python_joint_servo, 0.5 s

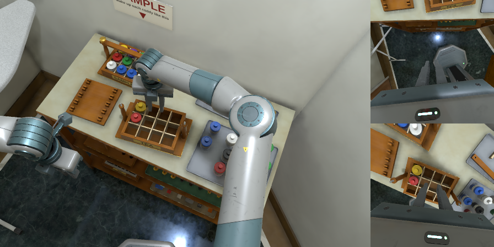R joints 105 12 -112 77 -71 75 -120, 682 -28 138, 0 0 -100, 0 -100 0, 30. L joints 111 45 -87 137 -68 91 -100, 393 180 247, 0 0 -100, -23 -97 0, 17. Torso joints 659. Base. Camera 175 -137 1087, 43 0 -90, 7 -100 3
right.servo_j([1.834, 0.207, -1.956, 1.342, -1.240, 1.316, -2.096])
right.gripper.move(0.030)
left.servo_j([1.930, 0.778, -1.522, 2.398, -1.180, 1.585, -1.741])
left.gripper.move(0.017)
torso.move(0.659)
base.move(0.000, 0.000, 0.000)

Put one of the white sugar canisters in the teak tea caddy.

right.servo_j([1.870, 0.472, -2.020, 1.520, -1.282, 1.286, -2.193])
